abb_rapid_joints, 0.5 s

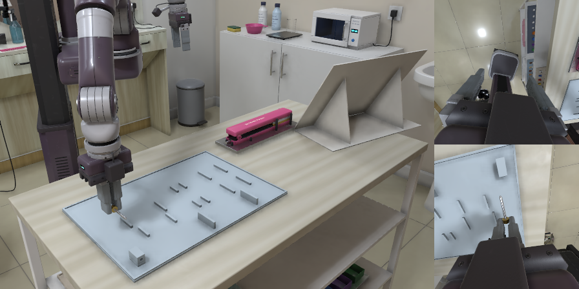R joints 102 50 28 64 0 37 -34, -37 -661 85, 0 -1 -100, -92 -38 1, 12. L joints -14 16 4 137 10 20 10, 331 106 237, 5 -7 -100, 8 -99 7, 94. Torso joints 820. Base. Camera -70 -1414 572, 30 85 -43, 94 -34 0
T_ROB_R: MoveAbsJ [101.6,50.4,28.0,63.9,0.0,37.0,-34.0], vmax, fine, tool0;
T_ROB_R: g_MoveTo 12.3;
T_ROB_L: MoveAbsJ [-13.9,16.0,3.8,136.9,9.7,19.9,9.7], vmax, fine, tool0;
T_ROB_L: g_MoveTo 94.0;
Set_torso [820.4];
Set_base [0.0,0.0,0.0];

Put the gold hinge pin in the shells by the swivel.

T_ROB_R: MoveAbsJ [91.2,31.4,39.7,85.6,0.0,23.4,-23.8], vmax, fine, tool0;
T_ROB_R: g_MoveTo 0.4;
T_ROB_L: MoveAbsJ [-13.9,16.0,3.8,136.9,9.7,20.0,9.7], vmax, fine, tool0;
